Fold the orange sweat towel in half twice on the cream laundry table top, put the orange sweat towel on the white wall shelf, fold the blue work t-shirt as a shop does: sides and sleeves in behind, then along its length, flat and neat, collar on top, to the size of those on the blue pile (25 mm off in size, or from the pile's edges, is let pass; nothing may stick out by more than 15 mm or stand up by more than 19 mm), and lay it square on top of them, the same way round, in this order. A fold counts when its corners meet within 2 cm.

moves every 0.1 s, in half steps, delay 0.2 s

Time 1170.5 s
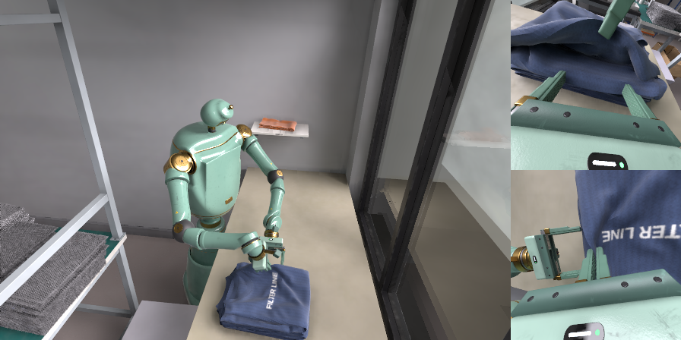C528 R518742482535589530497533406004e431701490 L517755495489540409401500512105e530707613

L497500478
L499500480
L500500486
L499500492
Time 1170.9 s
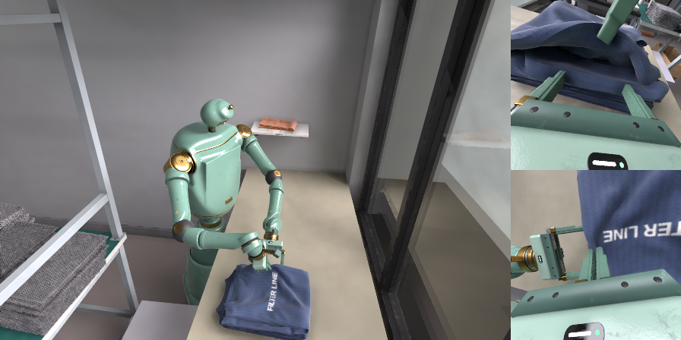C528 R518742482535589530497533406004e431701490 L516755491489541409401500512105e527704607

hold
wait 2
L499500496
hold
L499500494
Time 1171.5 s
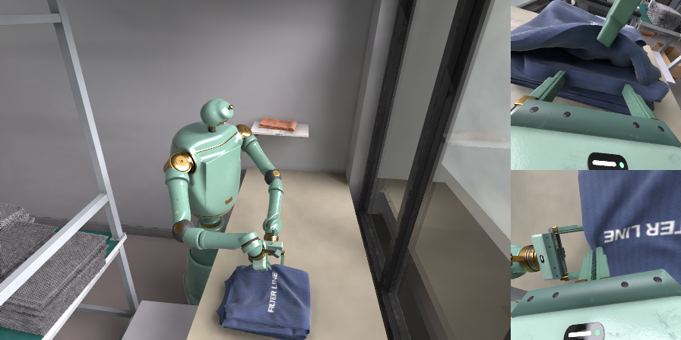C528 R518742482535589530497533406004e431701490 L516755490488541409401500512105e526703606

hold
L501500494
hold
L499500496
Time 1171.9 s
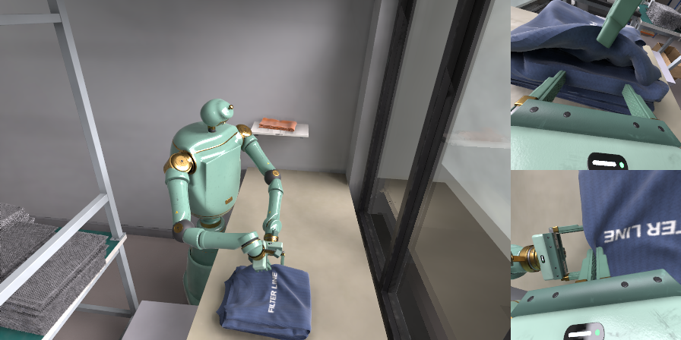C528 R518742482535589530497533406004e431701490 L516755489489541409401500512105e526703605

hold
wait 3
L500494500
L500486502
L501478504
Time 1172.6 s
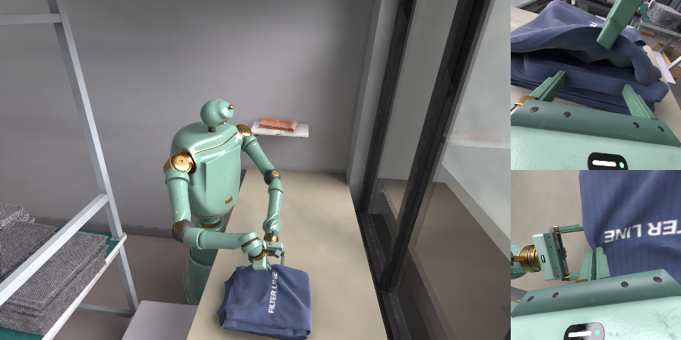C528 R518742482535589530497533406004e431701490 L516755489489541409401500512105e526702605

L499474508
L502474514
L503474520
L504476528
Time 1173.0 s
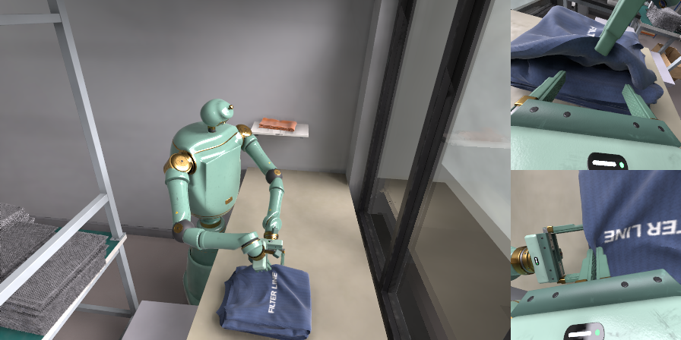C528 R518742482535589531497534406004e431701490 L516751490489541409401500512105e529702608

L505478534e526512539
L507480537e524512543
L508484541e525510545
L506490544e523508545
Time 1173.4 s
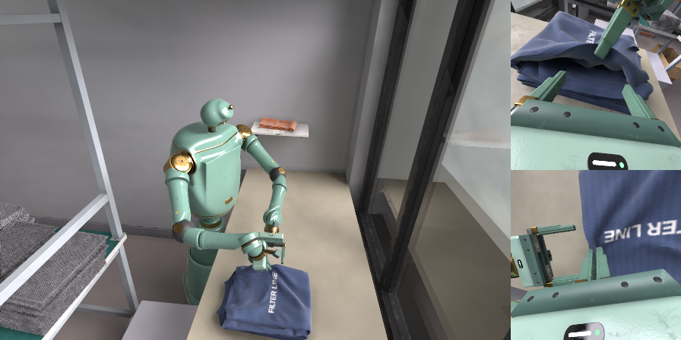C528 R518742482535589531497534406004e431701490 L518746496489541409401500512105e535704617

L508494541e520506542
L507496533e515504532
L503498524e509504523
Le506502511
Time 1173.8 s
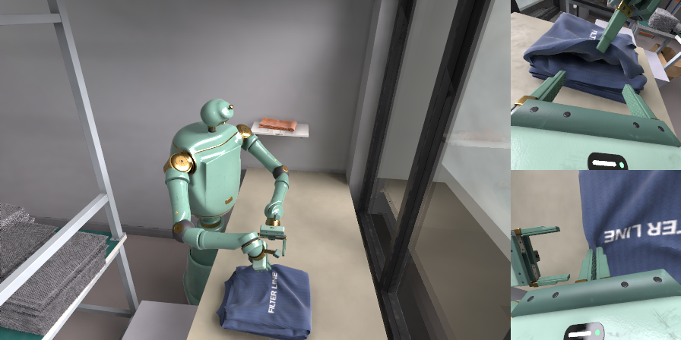C528 R518742482535589531497534406004e431701490 L520744505489541409401500512105e539706626

hold
L500498500
hold
hold
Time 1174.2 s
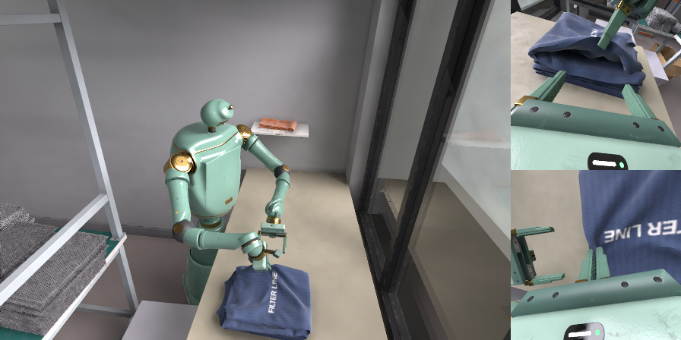C528 R518742482535589531497533406004e431701490 L520744507489541409401500512105e540706627

hold
L499500496
L499502490
L497502482
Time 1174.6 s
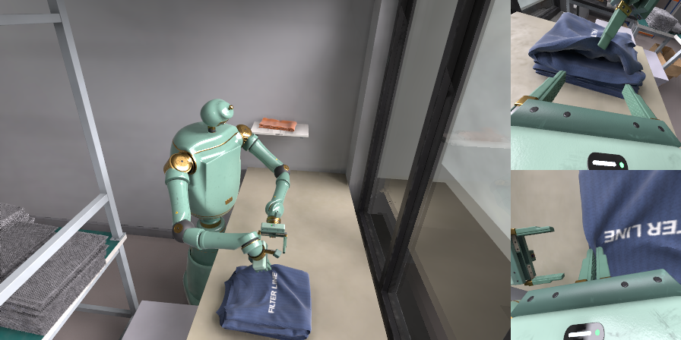C528 R518742482535589531497533406004e431701490 L520743507489541409401500512105e540706627

L497504476
L496508474
L496510472
L498512474
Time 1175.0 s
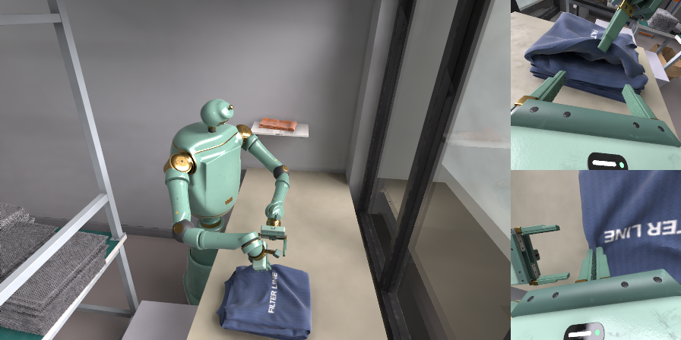C528 R518742482535589530497533406004e431701490 L519745502489541409401500512105e538705622

L497514476
L497516480
L497518482
L498522486
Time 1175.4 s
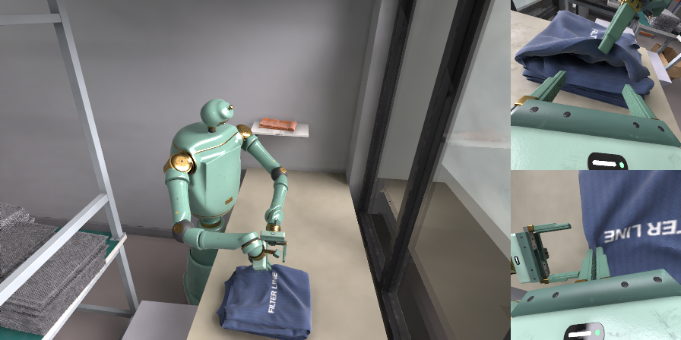C528 R518742482535589530497533406004e431701490 L519748497489541409401500512105e534704615

L499524490
L499524492
L499522490
L496514484
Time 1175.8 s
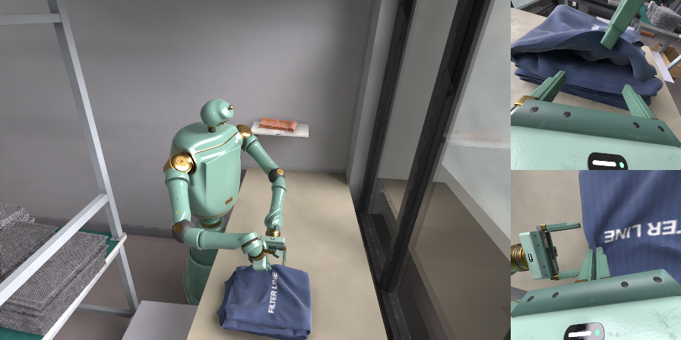C528 R518742482535589530497533406004e431701490 L519753494489541409401500512105e531704611

L497504480
L497500476
L497498476
L497498480
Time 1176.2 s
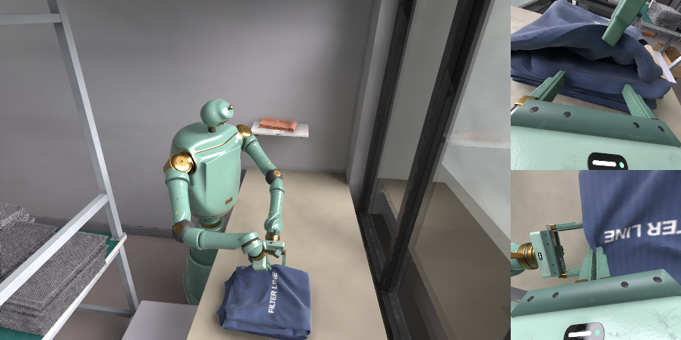C528 R518742482535589530497533406004e431701490 L518756489489541409401500512105e526702605

L498498484
hold
hold
hold
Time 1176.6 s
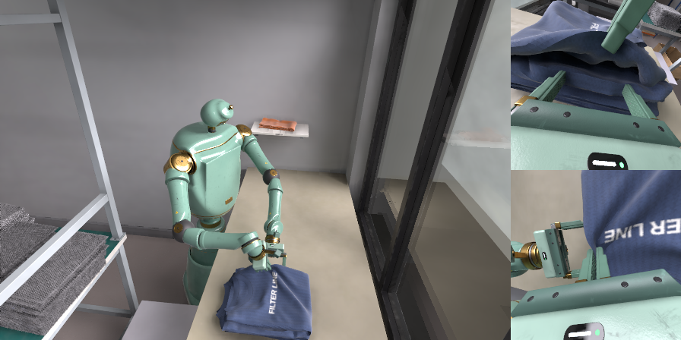C528 R518742482535589530497533406004e431701490 L518755487489541409401500512105e523700601

L500500498
hold
L500498500
L500492500
L500486500
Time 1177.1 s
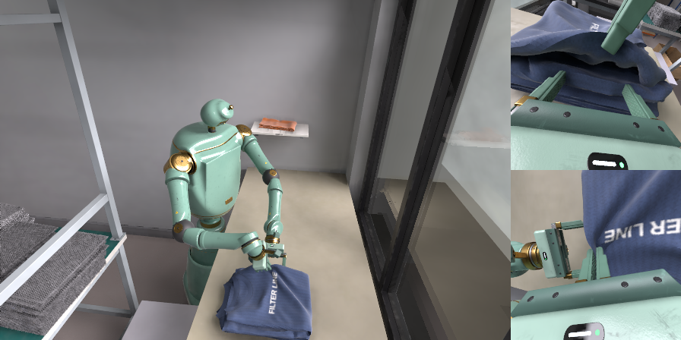C528 R518742482535589530497533406004e431701490 L517755486489541409401500512105e523700601

L498478502
L499474506
L501476510
L502478514
